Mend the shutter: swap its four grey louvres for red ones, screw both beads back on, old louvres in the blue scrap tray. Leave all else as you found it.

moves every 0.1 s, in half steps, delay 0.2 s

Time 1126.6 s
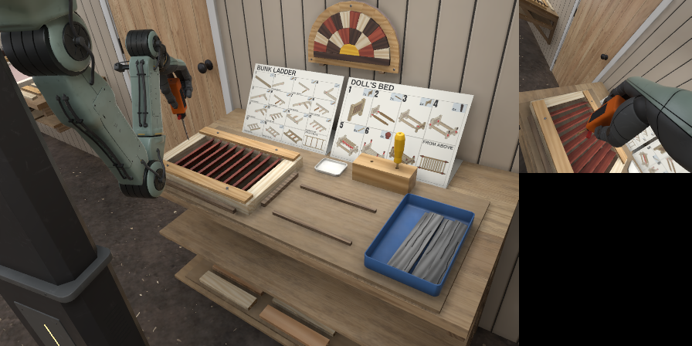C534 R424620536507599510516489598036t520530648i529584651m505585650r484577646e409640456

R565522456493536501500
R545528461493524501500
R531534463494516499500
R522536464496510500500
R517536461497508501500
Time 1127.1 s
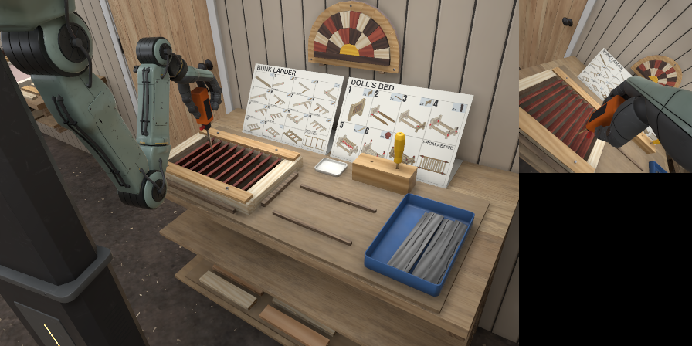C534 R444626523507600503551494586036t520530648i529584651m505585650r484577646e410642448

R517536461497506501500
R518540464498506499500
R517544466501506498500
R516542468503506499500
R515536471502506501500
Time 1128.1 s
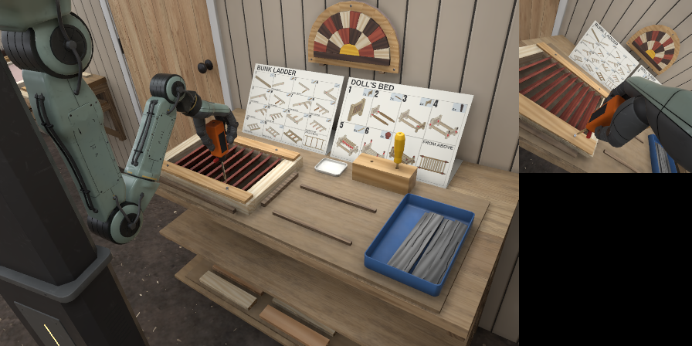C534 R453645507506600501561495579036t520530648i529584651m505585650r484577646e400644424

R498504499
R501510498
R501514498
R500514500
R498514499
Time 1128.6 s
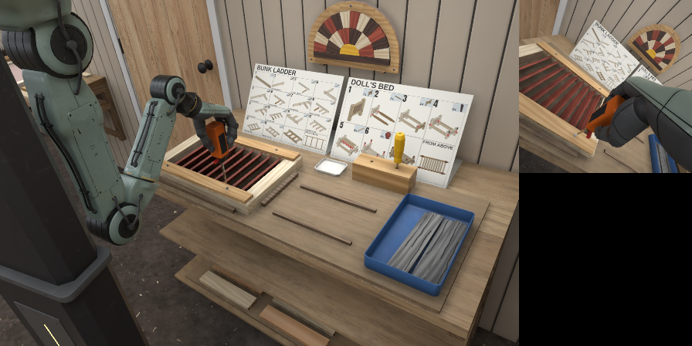C534 R453646507506600501561495579036t520530648i529584651m505585650r484577646e399644423

R498514499
R500516500
R500516500
R500518500500500500500
hold
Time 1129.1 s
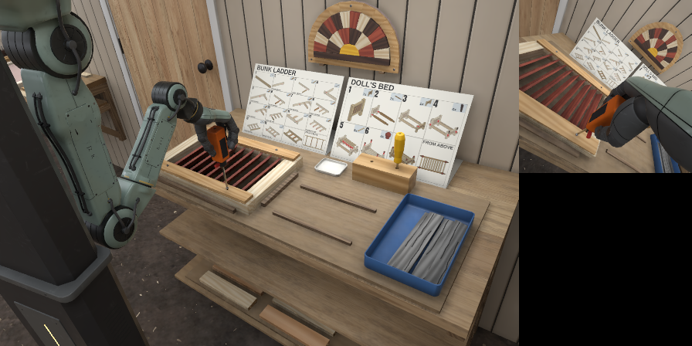C534 R453650507507600501561495579035t520530648i529584651m505585650r484577646e397644420

hold
hold
hold
R501516498
hold
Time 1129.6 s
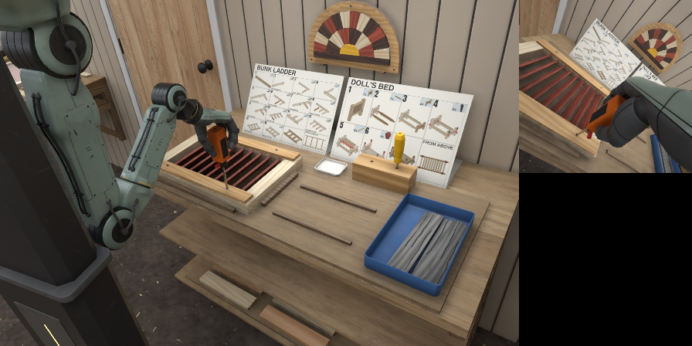C534 R453650507507600502561494579035t518530648i529584650m505586650r484577646e397644420

R500516500
hold
R500516500
hold
hold
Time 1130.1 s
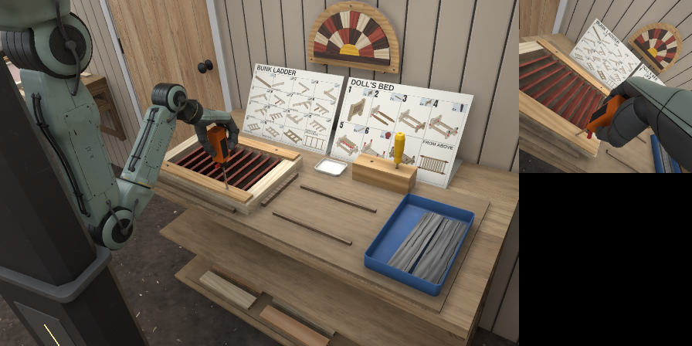C534 R453650507507600502561494579035t518530648i529584650m505586650r484577646e397644419

R500516500
hold
hold
R501516498
hold
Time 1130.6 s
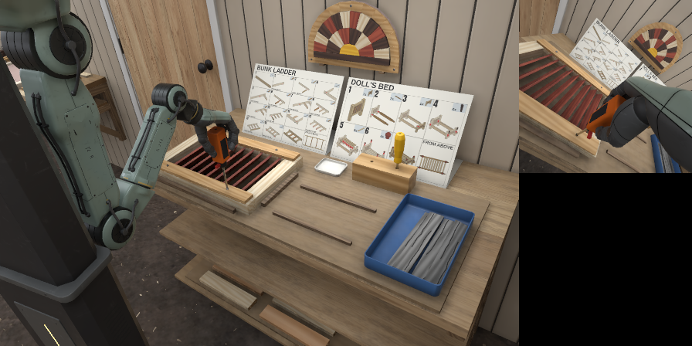C534 R453651507507600502561494579035t518530648i529584650m505586650r484577646e397644419

hold
R500516500
hold
hold
Rt505538486i498475492m501482494
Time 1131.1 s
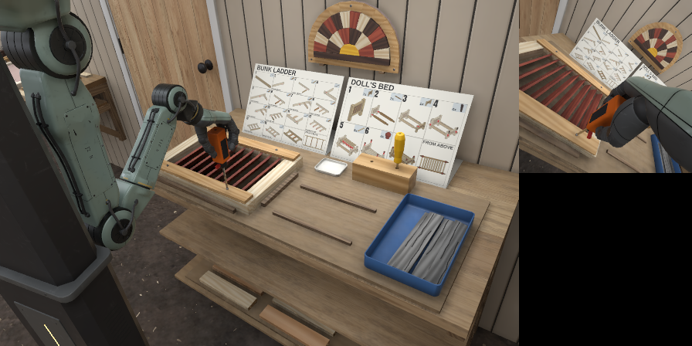C534 R453651507507600502561494579035t518530648i529584650m505586650r484577646e397644419

hold
R500516500
hold
hold
hold
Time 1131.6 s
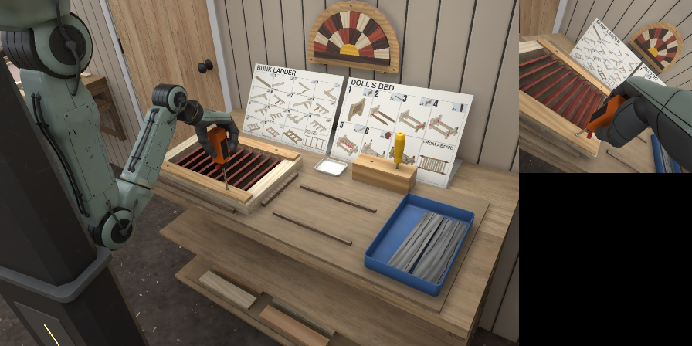C534 R453651507507600502561494579035t518530648i527584650m505586650r484577646e397644419

hold
hold
hold
hold
R501514498t510539486i499477493
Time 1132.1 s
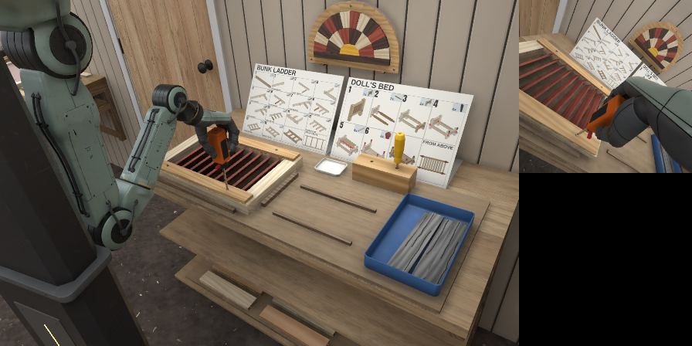C534 R453651507507600502561494579036t517530648i528584650m505586650r484577646e397644419

hold
hold
Rt514539486m499481493
Rt517540486i498480494m499480493
R503514497
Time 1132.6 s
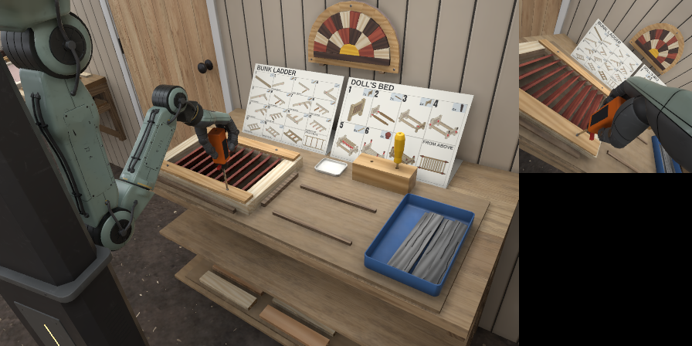C534 R452652507507600502560494580036t511530647i528581650m507588650r484577646e396644419

Rt520540485
hold
Rt521540485
R503514497497504501500
R503510497499490502500t522541485
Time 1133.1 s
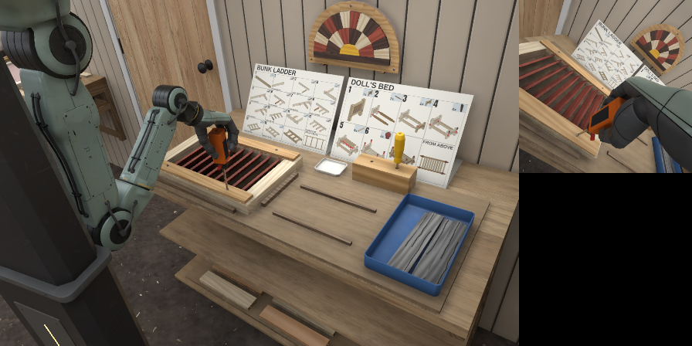C534 R452652507507600502559494581036t510530647i528581650m506588650r484577646e396644419

R502506496499474502500
R501502498497468501500t521541485
R500498500498468499500
R500494500500470500500i499478493m500483494
R500492500502474501500
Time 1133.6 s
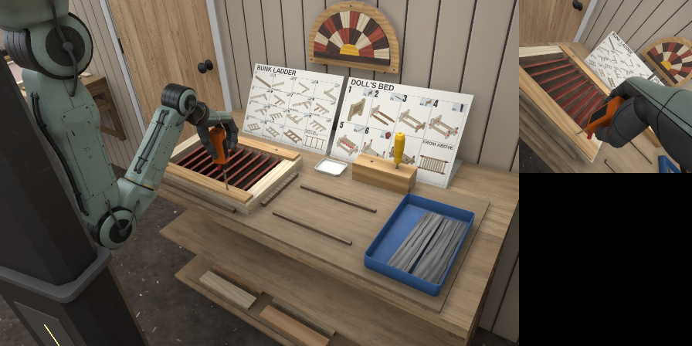C534 R453651507506600503540495592036t520529648i527583650m505585650r484577646e397644421

R499490502502478501500t509541484i499477493m500486495
R500488500500480500500
R500486500501482498500t504541484i499475492m500488495
R500486500503484499500t501540484
R498486499502488501500t499539485
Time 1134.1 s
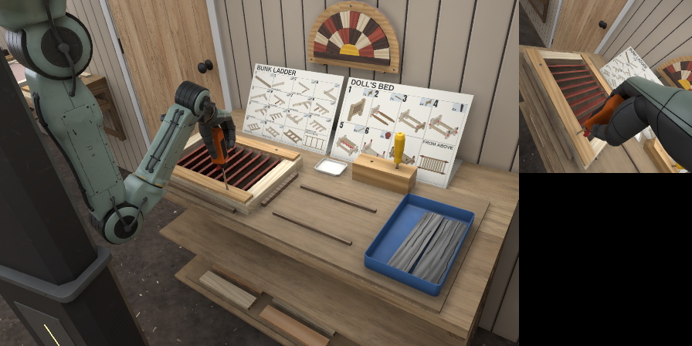C534 R453651507505600503516496599034t529530648i526584650m504582649r484577646e399644425

R501494498499492502500t497538485
hold
Rt496538485
hold
Rt496538485i502473492m502488495
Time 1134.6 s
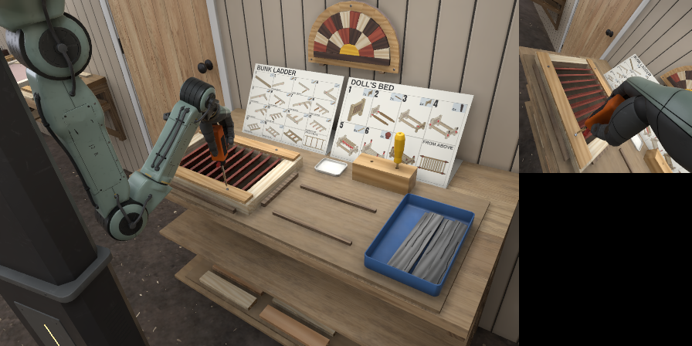C534 R453649507505600505507495600034t528531648i525585650m504582649r484577646e402644427

R498498499500498500500
hold
R500484500t498538486i499474492
R500454500
R523442503500504500500
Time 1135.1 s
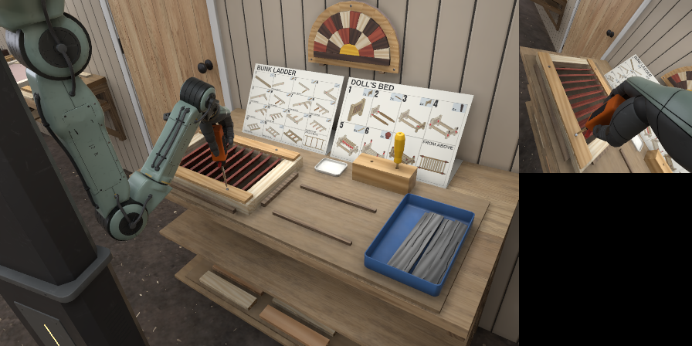C534 R453649507505600504506495600035t524530648i528585651m505584650r484577646e402644428

R560456506500510500500
R591476511500514500500
R610488513500516500500t499538485
R618494514500518500500
R618496514500520500500
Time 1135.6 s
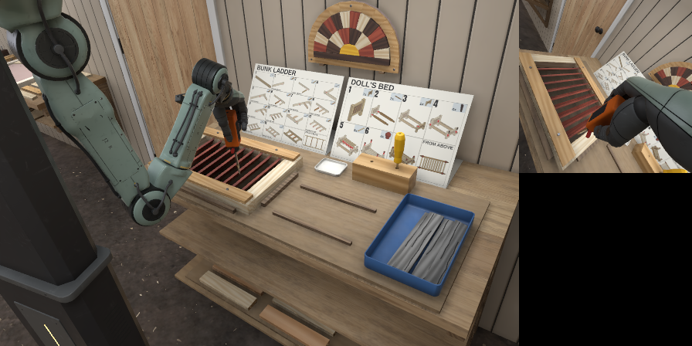C534 R468638509505600504514495599035t522530648i526585650m505585650r484577646e415643437

R618496514501520498500
R619496512501518498500
R619496512501518498500
R620494515499520497500
R618496514499520497500
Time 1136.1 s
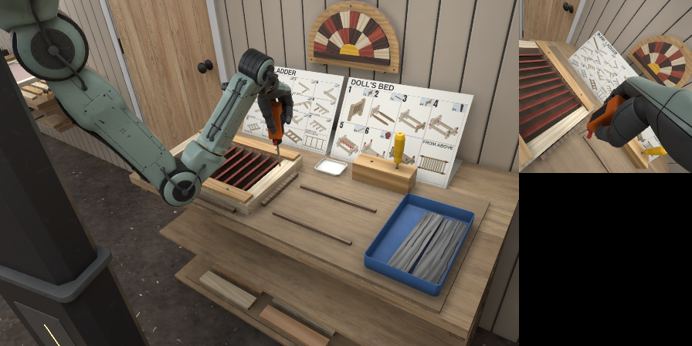C534 R501638513504600503531495595036t519530648i526584650m505586650r484577646e434637446

R616496513502518496500
R618496514502518496500
R617494516502518496500
R618494514502520496500
R618496514501520498500
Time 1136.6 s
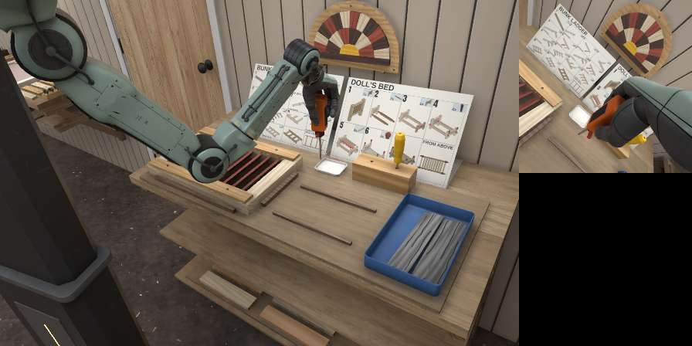C534 R534637517505600502548496588036t519530648i526584650m505586650r484577646e453626453

R614496514499518497500
R604494512500516496500
R591498511502514496500
R568510510502510496500
R543518507500506496500
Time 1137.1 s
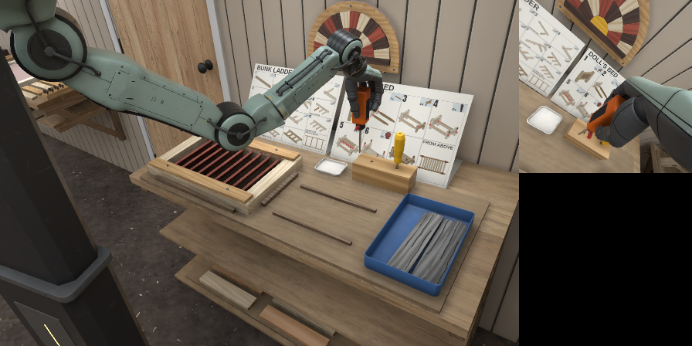C534 R565637520505600501561497579036t519530648i526584650m505586650r484577646e472609459

R518512503500504496500
R504502502502502496500
hold
hold
R497516501
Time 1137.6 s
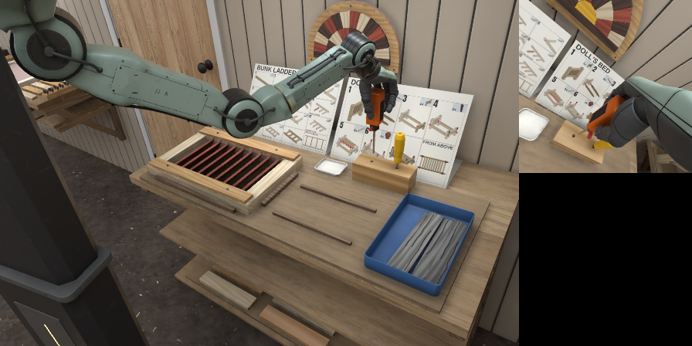C534 R573640522506600501565495576036t519530648i526584650m505586650r484577646e477602461

R495532502502500501500
R495536502
R500526500
R498524499
R498522499
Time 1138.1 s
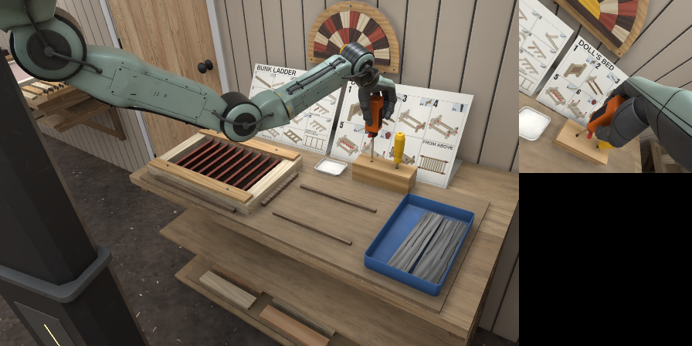C534 R573646522506600502565495576036t519530648i526584650m505586650r484577646e476604460

R498514499
hold
hold
hold
hold
hold
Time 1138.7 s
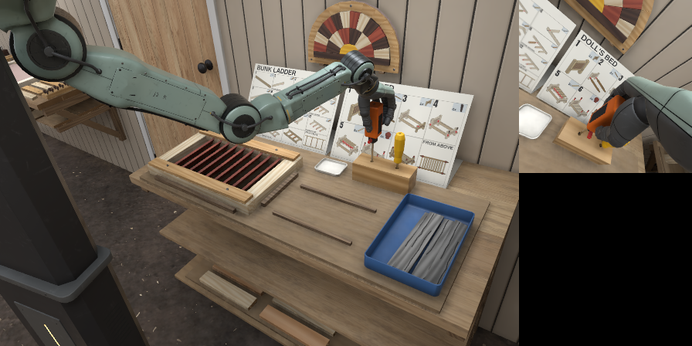C534 R573651522506600502565495576036t519530648i526584650m505586650r484577646e475605460

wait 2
R498516499
R498536499
R498544499
R500540500
R500530500
R500520500t501529491i501481495m501488496
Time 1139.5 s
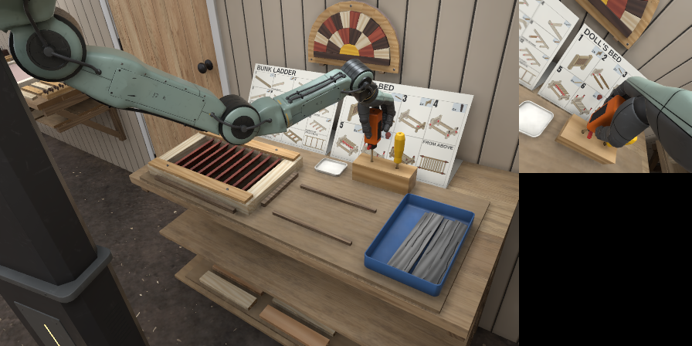C534 R573658522506600502565495576036t518530648i526584650m505586650r484577646e475606459

R500508500t500510498i500494499m500496499
Rt500499500i499500500m499500500
Ri499501500m500501500r500501500
R498498499i500501500r500502500
Rt500501500i500501500m500501500r500502500
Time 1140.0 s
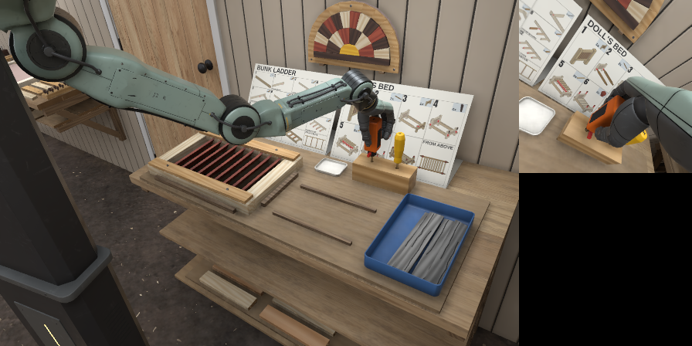C534 R573663522506600502565495576038t518528648i527585651m504586650r484577646e475605460

Rt500498500i500503500m500503500r500504500
Rt500493499i500506499m500507499r500508500
Rt501490500i500508500m500509500r500513500
Ri501506500r500513500
Rm501503500
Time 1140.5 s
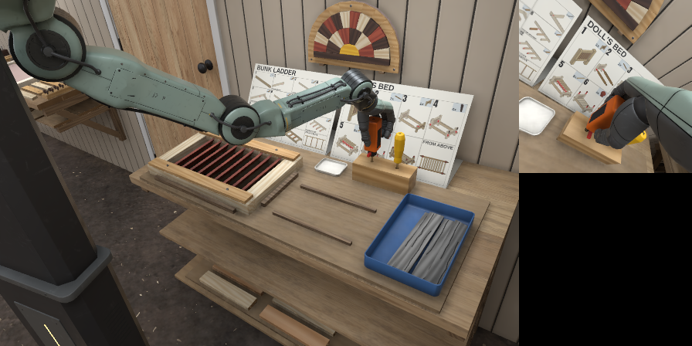C534 R573663522506600502565495576049t518523648i526591650m505593650r484584646e475606459

Rm501500500
Rm500498500
Rm500498500
hold
Rm500499500
Rt500501500i500499499
R500494500t500499500i500501499m500502500r500502500
R500468500i500502500m500502500
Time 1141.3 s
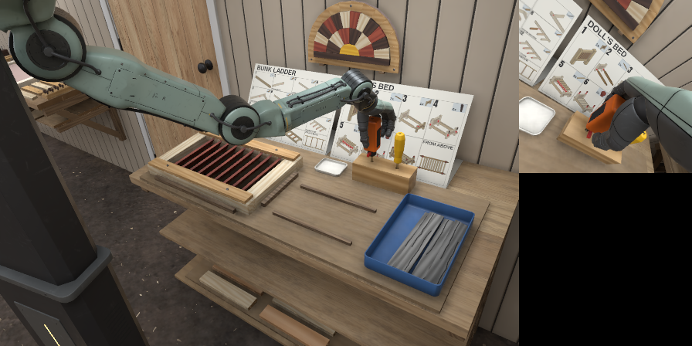C534 R573663522506600502565495576059t519517648i527595650m505595650r484595646e475606459

R500436500
R500408500t500499500
R496392498t500498500i500501500m500501500r500502500
R478392490t500495500i500504500m500505500r500505500
R459404480499498502500t500492500i500508500m500508500r500508500
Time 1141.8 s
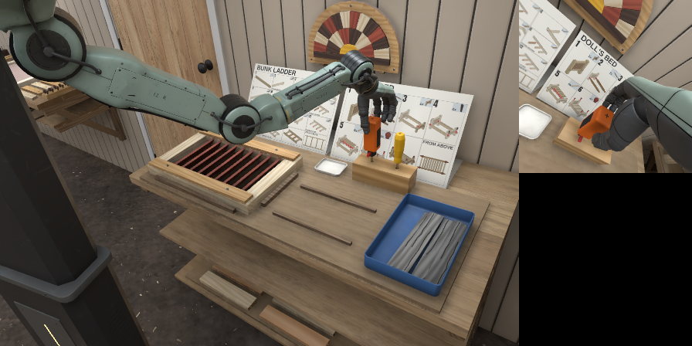C534 R573647522506600502565494576062t519516648i527597650m505597650r484597646e475605460

R443432471498498504500t500490500i500510500m500510500r500510500
R434458465499496506500t500490500i500510500m500509500r500509500
R427478462499496508500i500506500m500506500
R427488462497496507500
R431498464
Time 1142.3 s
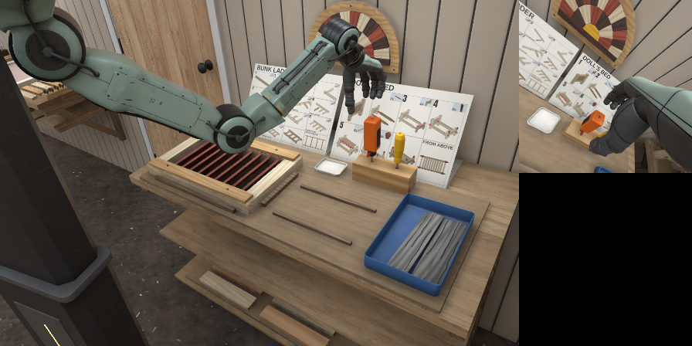C534 R559627515505600502563495577086t519504649i527609650m505609650r484610646e472610457

R437504469498498506500
R448510473498496506500
R461514479
R479510489
R493504497498500504500
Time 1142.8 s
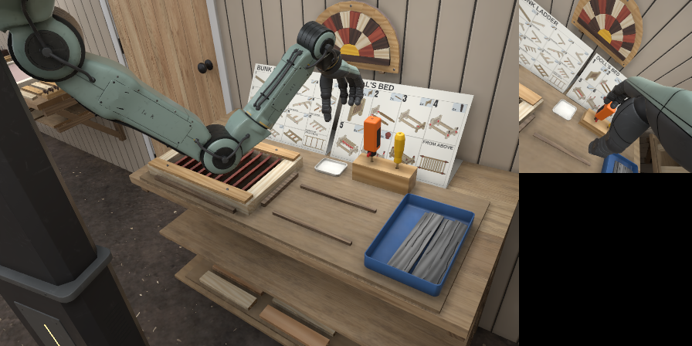C534 R542627506502600501561498579090t519502649i527610650m505610650r484611646e463620452

hold
hold
hold
hold
hold
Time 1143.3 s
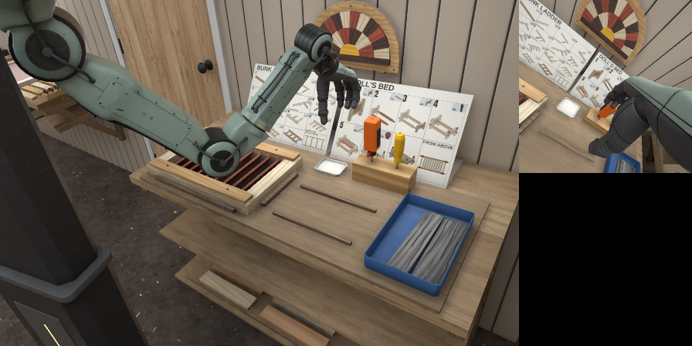C534 R540628505500600500561500579090t519502649i527611650m505610650r484611646e461622451

hold
hold
hold
hold
hold
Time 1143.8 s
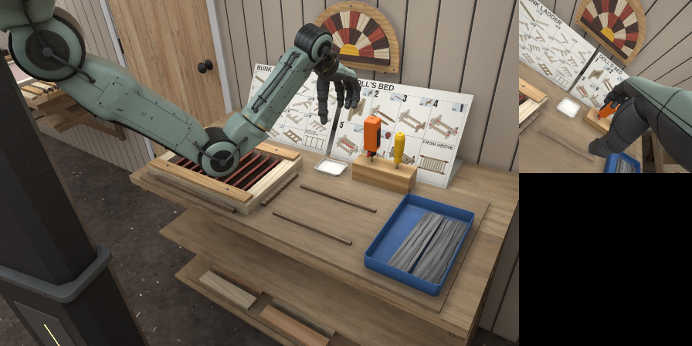C534 R540628505500600500561500579090t519502649i527611650m505610650r484611646e461621451

hold
hold
hold
hold
hold
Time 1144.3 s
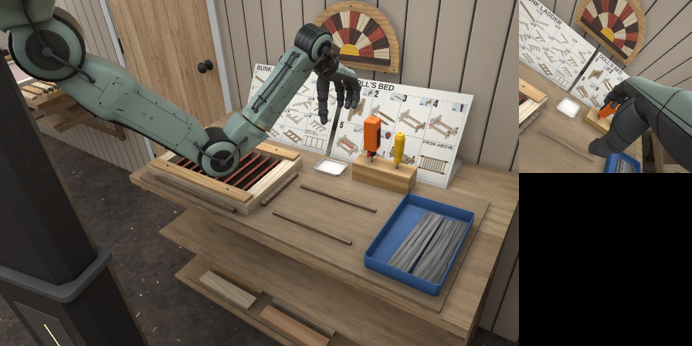C534 R540628505500600500561500579090t519502649i527611650m505610650r484611646e461621451

done
